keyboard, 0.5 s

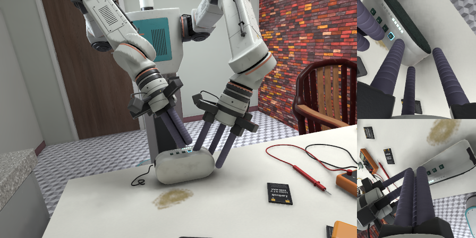R -7 223 483, 42 82 -39, -89 29 -35, 8. L 46 277 504, -47 88 -9, 27 23 94, 56. Camera 324, -3 33 95, 99 10 0

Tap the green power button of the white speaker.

R> f7 w1 x7 L> x3
